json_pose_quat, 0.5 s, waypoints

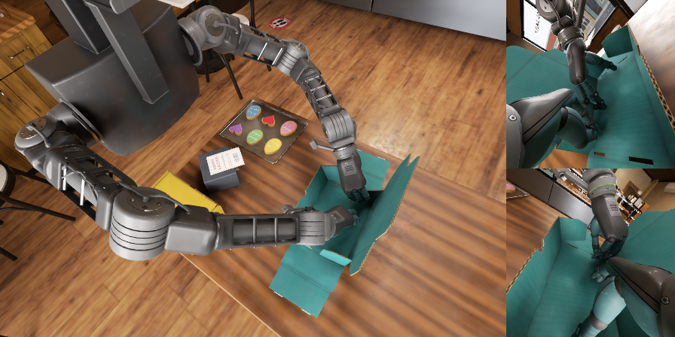R 578 92 16, 1 1 -100, 26 96 2, 96, tips 15 -13 123, 21 106 124, 4 107 125, -13 107 122. L 584 207 39, 36 11 -93, -59 80 -13, 0, tips 14 -38 123, 21 -49 125, 2 -50 125, -13 -52 122. Base. Camera 698 -239 839, -45 36 -82, 77 63 -14
{"right": {"position": [0.578, 0.092, 0.016], "rotation": [0.005, 0.132, 0.991, 0.008], "gripper": 0.096, "thumb": [0.015, -0.013, 0.123], "index": [0.021, 0.106, 0.124], "middle": [0.004, 0.107, 0.125], "ring": [-0.013, 0.107, 0.122]}, "left": {"position": [0.584, 0.207, 0.039], "rotation": [0.193, -0.319, 0.928, -0.006], "gripper": 0.000, "thumb": [0.014, -0.038, 0.123], "index": [0.021, -0.049, 0.125], "middle": [0.002, -0.050, 0.125], "ring": [-0.013, -0.052, 0.122]}, "base": [0.000, 0.000, 0.000]}

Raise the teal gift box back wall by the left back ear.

{"right": {"position": [0.574, 0.088, 0.001], "rotation": [-0.004, 0.136, 0.991, -0.021], "thumb": [0.016, -0.013, 0.123], "middle": [0.000, 0.103, 0.128], "ring": [-0.013, 0.106, 0.121]}, "left": {"position": [0.590, 0.202, 0.027], "rotation": [0.187, -0.416, 0.890, 0.014], "thumb": [0.023, -0.073, 0.104], "index": [0.019, -0.029, 0.115], "middle": [0.005, -0.039, 0.120], "ring": [-0.011, -0.043, 0.118]}}
